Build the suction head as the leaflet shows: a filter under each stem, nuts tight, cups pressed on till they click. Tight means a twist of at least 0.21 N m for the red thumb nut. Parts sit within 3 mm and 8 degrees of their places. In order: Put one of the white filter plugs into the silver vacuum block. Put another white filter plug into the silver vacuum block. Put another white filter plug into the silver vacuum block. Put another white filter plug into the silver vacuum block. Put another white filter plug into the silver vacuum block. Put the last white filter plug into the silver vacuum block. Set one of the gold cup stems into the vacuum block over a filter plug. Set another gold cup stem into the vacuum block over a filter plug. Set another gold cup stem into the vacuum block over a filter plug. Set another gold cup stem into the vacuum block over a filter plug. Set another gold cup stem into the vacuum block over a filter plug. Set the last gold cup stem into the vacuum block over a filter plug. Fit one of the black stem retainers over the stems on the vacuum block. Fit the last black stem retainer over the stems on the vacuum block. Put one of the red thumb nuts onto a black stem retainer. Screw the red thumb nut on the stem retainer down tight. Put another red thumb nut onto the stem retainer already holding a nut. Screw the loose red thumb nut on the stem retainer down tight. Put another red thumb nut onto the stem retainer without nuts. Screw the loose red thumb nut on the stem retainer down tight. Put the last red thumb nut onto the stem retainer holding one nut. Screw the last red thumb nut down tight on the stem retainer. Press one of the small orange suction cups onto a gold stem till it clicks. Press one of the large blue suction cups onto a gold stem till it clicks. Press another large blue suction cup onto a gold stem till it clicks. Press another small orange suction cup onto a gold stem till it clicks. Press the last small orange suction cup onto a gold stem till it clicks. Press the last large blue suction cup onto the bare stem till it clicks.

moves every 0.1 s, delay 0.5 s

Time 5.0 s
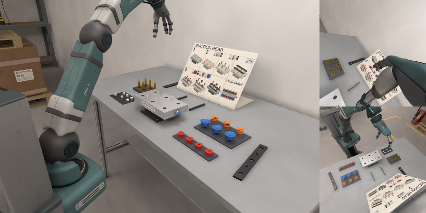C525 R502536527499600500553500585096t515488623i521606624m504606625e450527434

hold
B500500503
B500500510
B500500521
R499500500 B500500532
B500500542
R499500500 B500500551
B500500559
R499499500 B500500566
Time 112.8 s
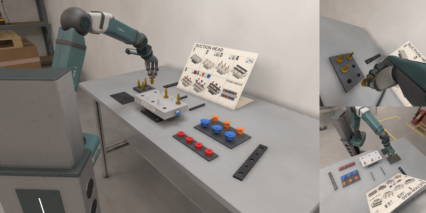C525 R490594547500600501558499582002t515538625i524554625m506556626e427516452

R505513487
R503511496t498509497i499497499
Rt498507497i499498499m500494497
hold
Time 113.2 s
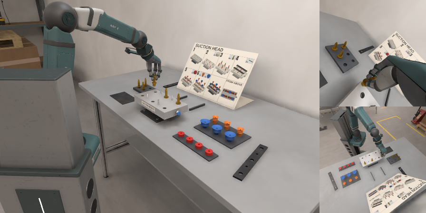C525 R493592528500600501567499575002t515538625i524554625m506556626e421513440

hold
hold
hold
R500501500
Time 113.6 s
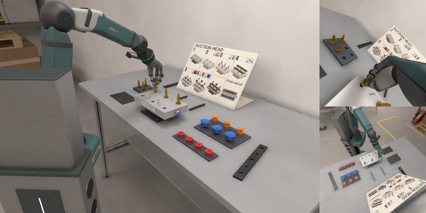C525 R494595524500600500568500573003t515538624i524554625m506556626e421513440

R501502500
R501504500
R500505500
R499507500
R499508500
R498509500
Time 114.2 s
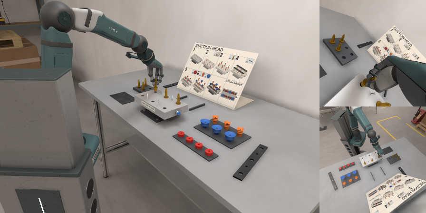C525 R494596524500600500568500573003t515537624i524554625m506556626e421513440

R498508500
R499505500
hold
hold
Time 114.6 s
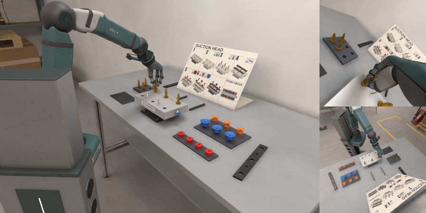C525 R494598524500600500568500573003t515537624i524554625m506556626e421513441

Rt499506499m500496499
Rt500502500i500499500m500499500
Rt500499500i500501500m500501500
Rt500497500i500503500m500503500
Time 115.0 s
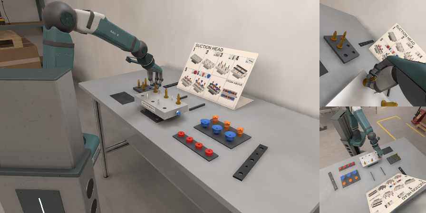C525 R494601524500600500568500573003t515537624i524554625m506556626e422513441

Rt500495500i500505500m500505500
Rt500490499i501511500m500510499
Rt500493499i500510500m500508499
Rt500496500i500506501m500504500
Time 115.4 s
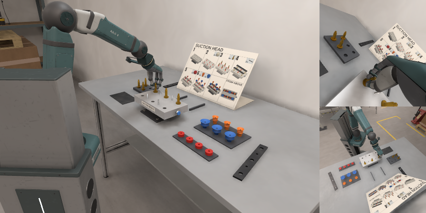C525 R493601524500600500568500573004t515537625i524554625m506557626e422513441

Ri499502500
Rm500499500
hold
hold
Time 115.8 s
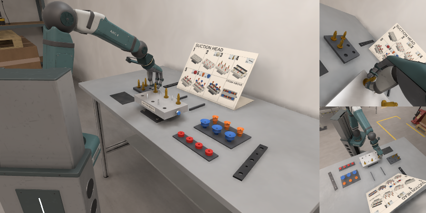C525 R493601524500600500568500573019t515530624i524563625m506565625e422513441

hold
R500492500
R500483500
R499478500
R499478501
R497480507500498500500
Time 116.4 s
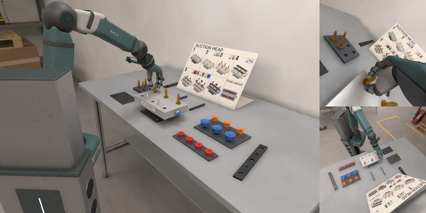C525 R493601524500600500568500573024t515527625i523566625m506566625e422513441

R494482516500496500500
R488491530500493500500
R483501542500491500500
R479509549500491500500
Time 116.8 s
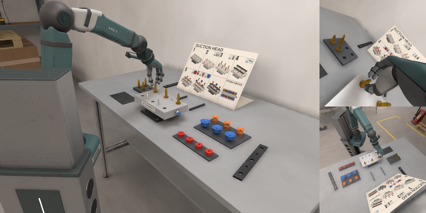C525 R493593524500600500568500573024t515527625i523566625m506566625e420512439

R478512549501491500500
R478514549501491500500
R478515549501491500500
R479518548500492500500
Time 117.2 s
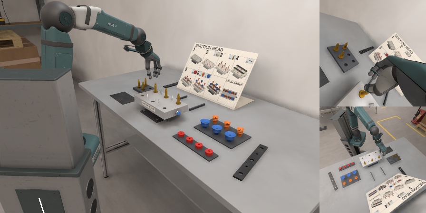C525 R489589536500600500561500579024t515527625i523566625m506566625e422513443

R480521543501493500500
R486522531501496500500
R491521517501498500500
R495513507
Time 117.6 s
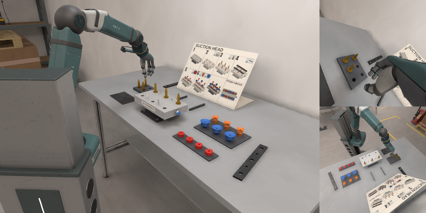C525 R481594556500600500550500587024t515527625i523566625m506566625e427517456

hold
hold
R500500500500500500500
hold
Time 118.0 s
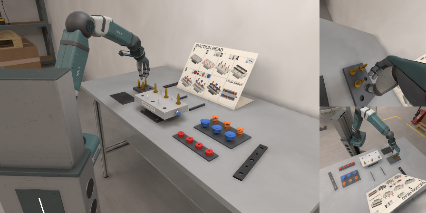C525 R475603569500600500544500590024t515527625i523566625m506566625e429522466

hold
R500508500
R500515500
R501519500
R501519500
R500516499
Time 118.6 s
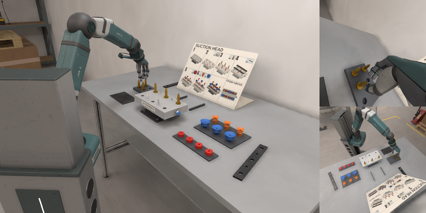C525 R475604569500600500544500590024t515527625i523566625m506566625e429522467

R500512499
R500506500
hold
hold
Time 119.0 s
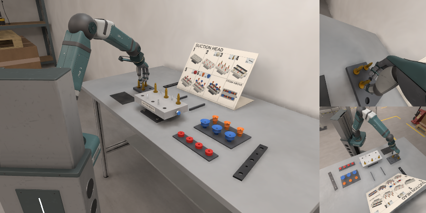C525 R475610569500600500544500590024t515527625i523566625m506566625e430523469

hold
Rt500506500i500497501m500495500
hold
Rt500505500i500495500m500495500
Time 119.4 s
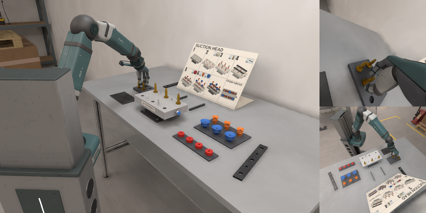C525 R475615569500600500544500590024t515527625i523566625m506566625e431524470

Rt500505500i500493500m500495500
Rt500505500i500494500m500495500
Rt500505500i500494500m500495500
Rt500505500i500493500m500495500
Rt500502499i500498499m500499499
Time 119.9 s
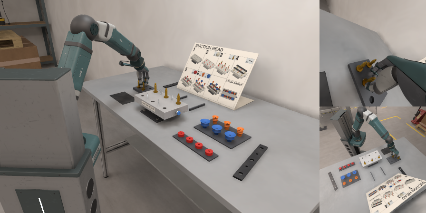C525 R475615569500600500544500590015t515533625i523563626m506561625e431524470

Rt500506497i499497498m500498498
Rt501511496i499497498m500497498
Rt501512496i499495498m500496498
Rt501510497
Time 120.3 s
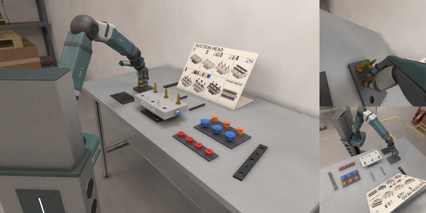C525 R475615569500600500544500590005t515536625i524557626m506556626e431524470

Rm500495498
hold
hold
R500491500
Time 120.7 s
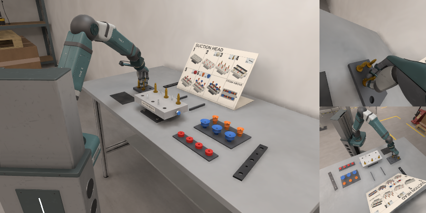C525 R475615569500600500544500590003t515538624i524556626m506556625e431524470

R500481500
R500474499
R500471498
R503462493500501500500
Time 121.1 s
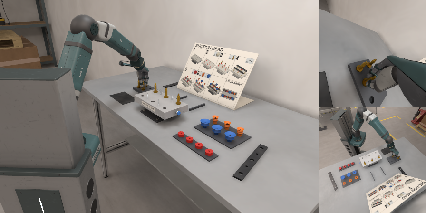C525 R475615569500600500544500590003t515538624i524556626m507556625e431524470

R505456484500502500500
R509457472500504500500
R512464462500506500500
R515473455499507500500
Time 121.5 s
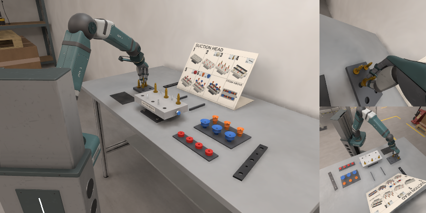C525 R475605569500600500544500590003t515538624i524556626m507556625e429522467

R517480451499508500500
R518486448499509500500
R518490446499510500500
R519492445499510500500
